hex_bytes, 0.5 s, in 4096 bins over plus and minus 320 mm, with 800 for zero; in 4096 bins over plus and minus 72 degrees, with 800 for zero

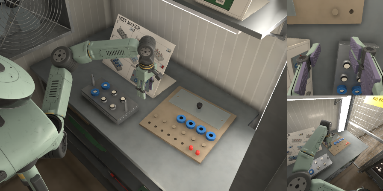R 10 923 945, -1 100 0, -65 -1 -76, 56. Camera 1074, 0 71 70, 100 0 0

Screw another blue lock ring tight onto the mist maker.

B166EE8C67FE800599877
